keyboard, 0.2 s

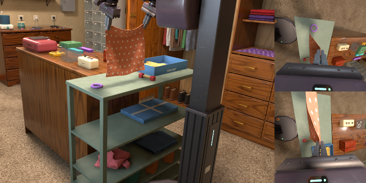R 48 132 1562, -36 93 11, -67 -33 66, 2. L -146 132 1367, -14 93 33, -67 -33 66, 2. Base. Camera 1362, 2 33 94, 100 -5 0

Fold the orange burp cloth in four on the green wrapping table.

R> d1 s1 x2 L> d1 s1 x2
